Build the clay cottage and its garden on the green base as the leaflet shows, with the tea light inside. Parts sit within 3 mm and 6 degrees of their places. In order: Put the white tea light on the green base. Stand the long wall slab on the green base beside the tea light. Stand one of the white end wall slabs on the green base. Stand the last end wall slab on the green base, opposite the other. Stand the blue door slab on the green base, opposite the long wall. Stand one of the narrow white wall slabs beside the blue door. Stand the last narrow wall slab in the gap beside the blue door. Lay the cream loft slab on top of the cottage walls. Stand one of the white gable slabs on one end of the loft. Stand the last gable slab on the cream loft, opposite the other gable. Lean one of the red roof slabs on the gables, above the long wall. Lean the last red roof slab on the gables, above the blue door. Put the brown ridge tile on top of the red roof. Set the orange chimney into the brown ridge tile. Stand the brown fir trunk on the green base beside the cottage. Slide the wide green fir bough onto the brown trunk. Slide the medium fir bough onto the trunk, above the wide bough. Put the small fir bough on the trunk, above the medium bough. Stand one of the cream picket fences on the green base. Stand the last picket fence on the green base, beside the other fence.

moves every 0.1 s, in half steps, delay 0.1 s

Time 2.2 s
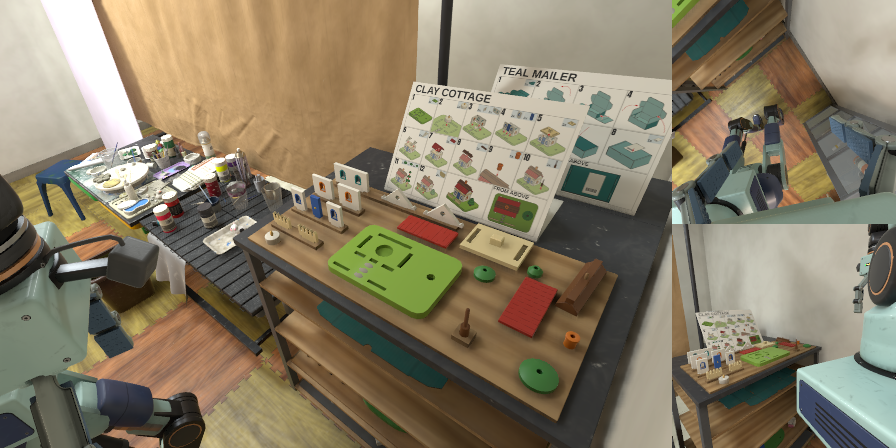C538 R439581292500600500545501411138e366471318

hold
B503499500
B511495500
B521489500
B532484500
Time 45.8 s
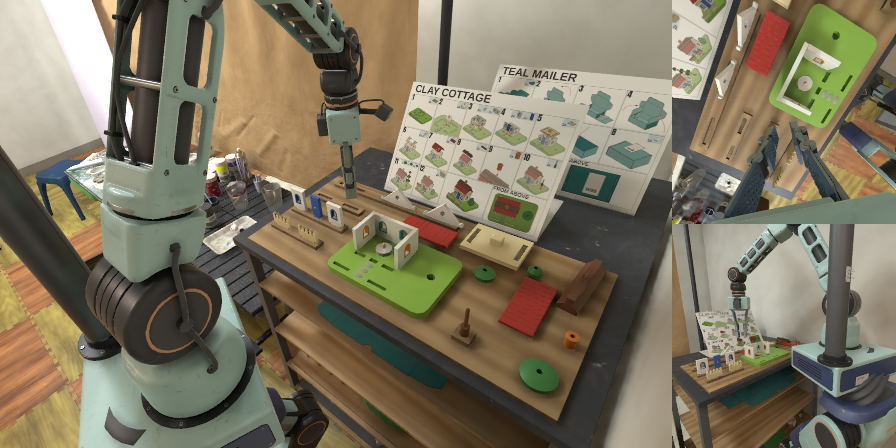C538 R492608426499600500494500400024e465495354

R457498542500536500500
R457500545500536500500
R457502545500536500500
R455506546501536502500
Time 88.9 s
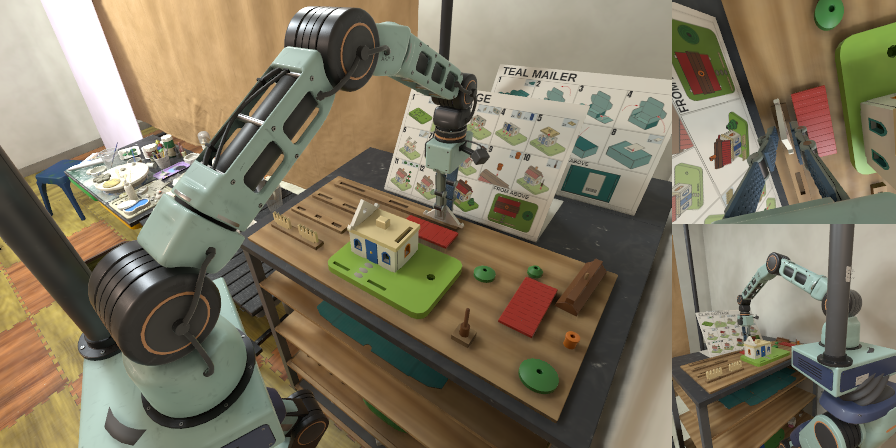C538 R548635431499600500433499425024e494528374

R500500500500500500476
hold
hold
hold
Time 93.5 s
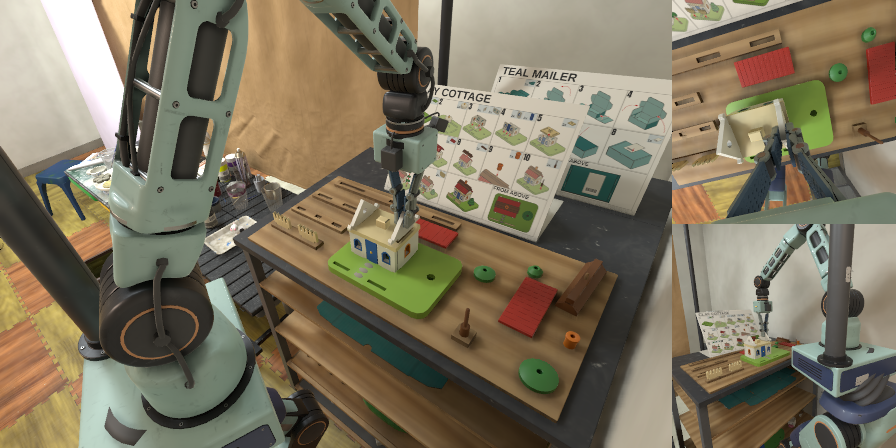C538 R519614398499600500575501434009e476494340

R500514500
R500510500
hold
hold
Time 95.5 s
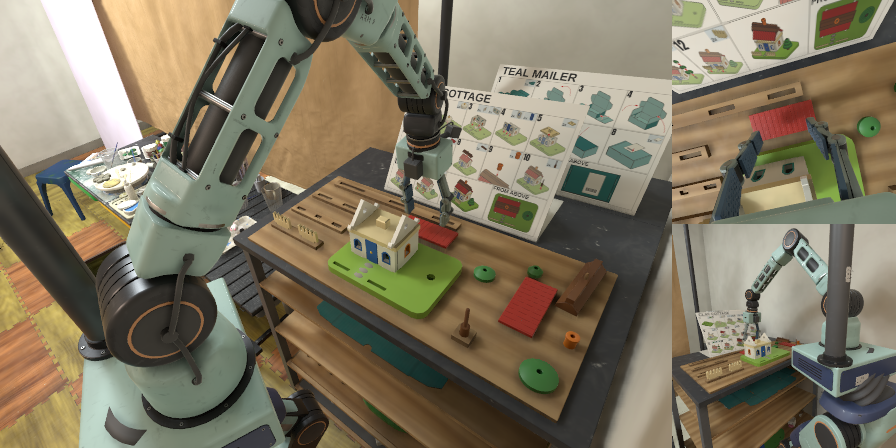C538 R537636422511599512575500434098e491510356

R505558506506500495540
R501526502503500497534
R499506498
hold
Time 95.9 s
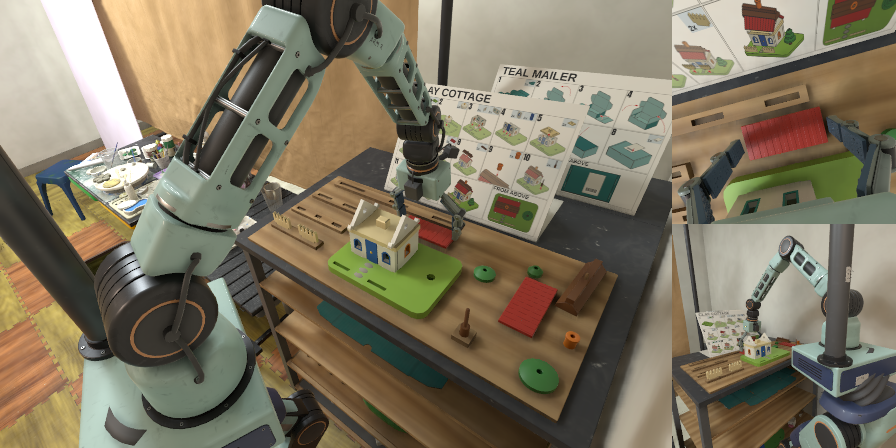C538 R537641423512598514575500434138e493513359

hold
hold
R498508501
R498514504500502500500
R500516503
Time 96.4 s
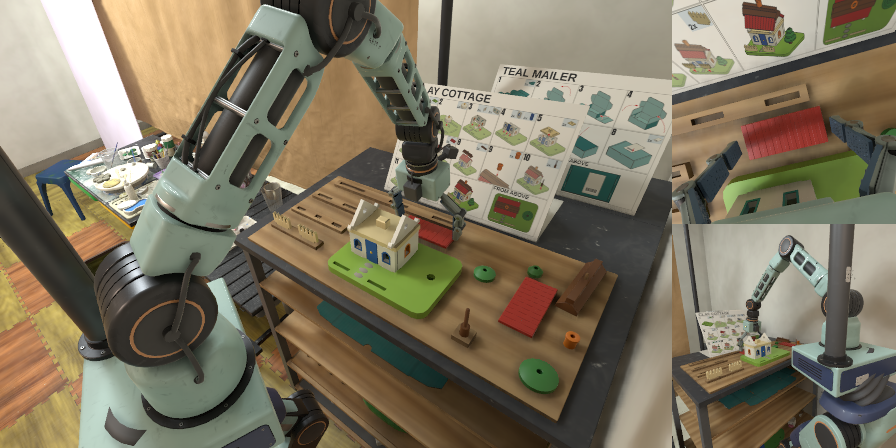C538 R537642423512598514575500433138e493514360

R500514500
R500512497
R500510500
R500506500
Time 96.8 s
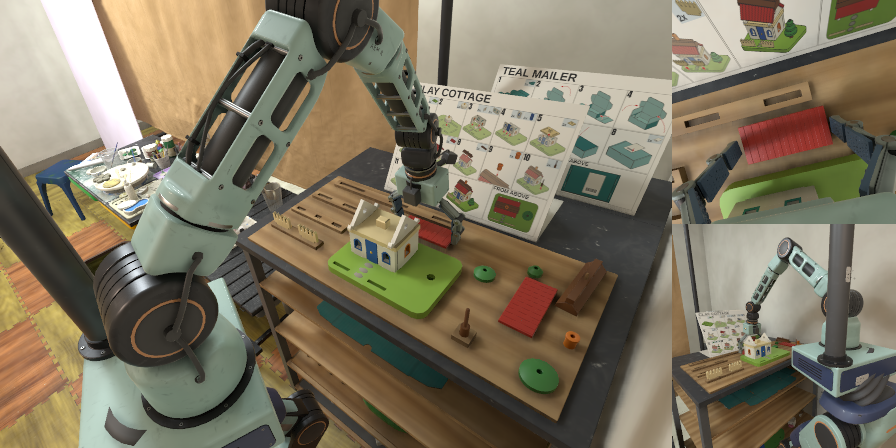C538 R537645423512598514574500433138e493515361

hold
hold
R500500500500500500460
R500500500500500500460
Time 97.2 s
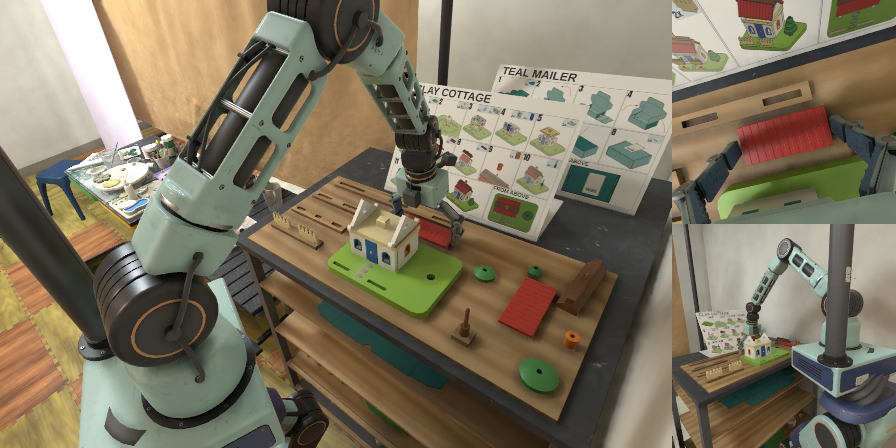C538 R537645423512598514574500433136e494515361

R500500500500500500460
R500500500500500500460
R500502500500500500490
R500502500500500500490
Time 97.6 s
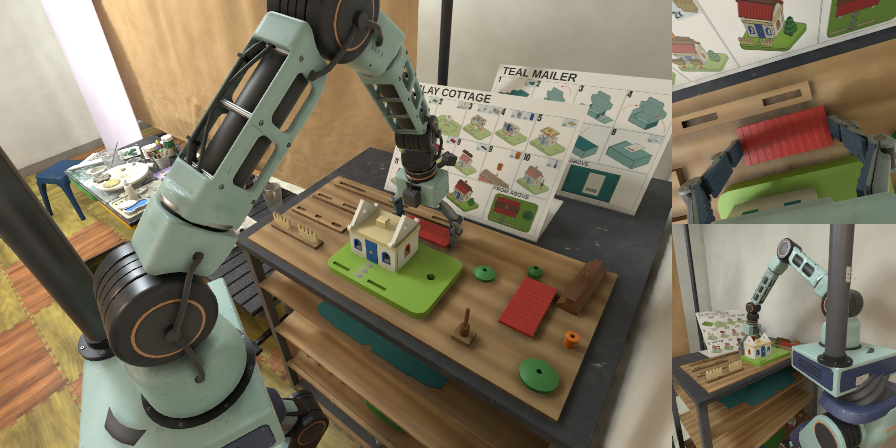C538 R537645423513598514574500433131e493515361

R500496500498500501490
R497472500492500506500
R496444498487500513500e503492485
R488424494481500518500e504494486
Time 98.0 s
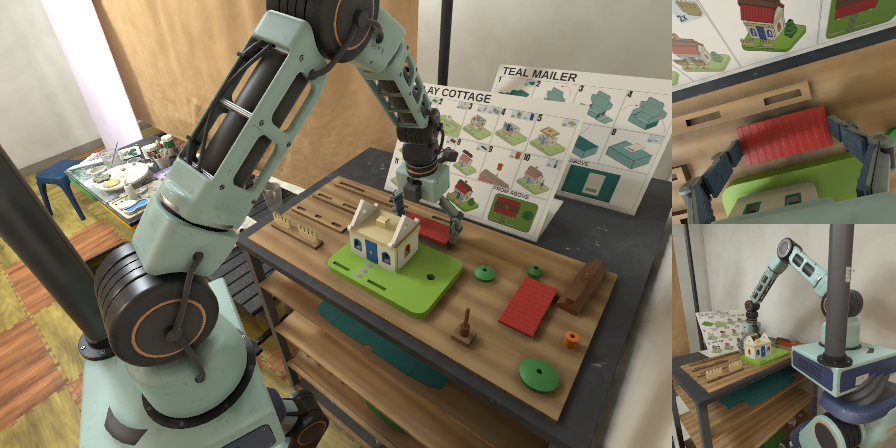C538 R536637422506600507574500433131e494514360

R482416491475498523500
R474418487473498524500
R467426485473500524500
R462430482472500525500
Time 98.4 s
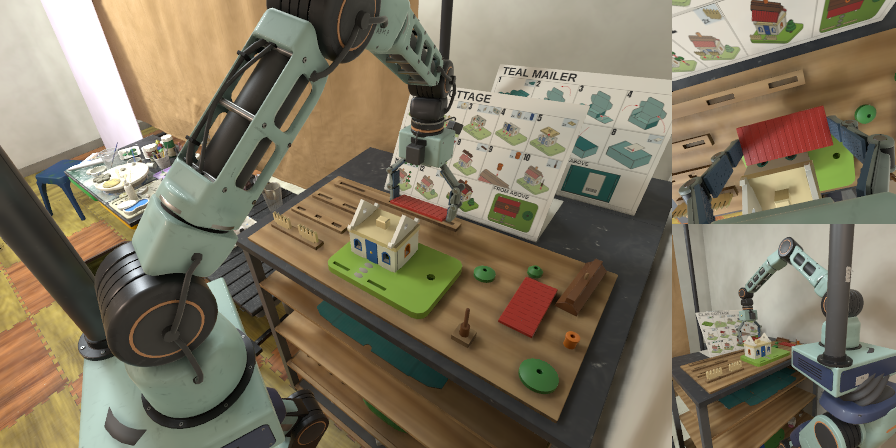C538 R530620419489599488575500433131e494515360

R457434478472500525500
R451438475472500525500
R449444475472500525500
R449464475475500523500
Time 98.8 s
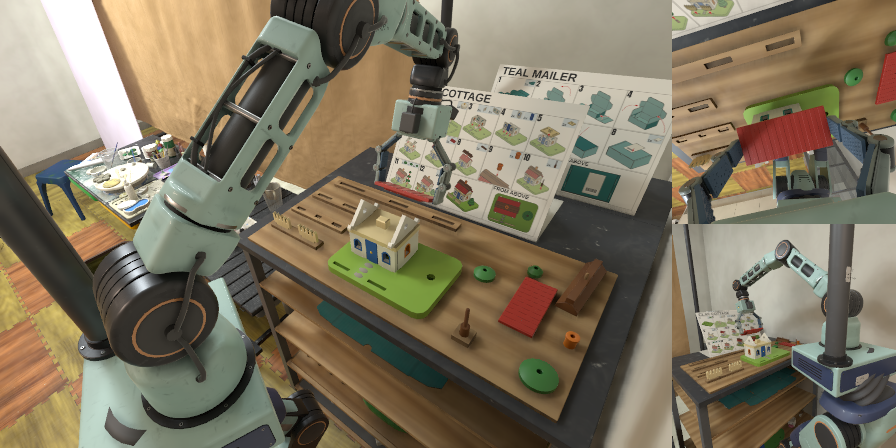C538 R519607414472591469575500433131e494518365

R456490477479498519500
R469522484484498515500
R484542493487500513500
R492532496492502509500
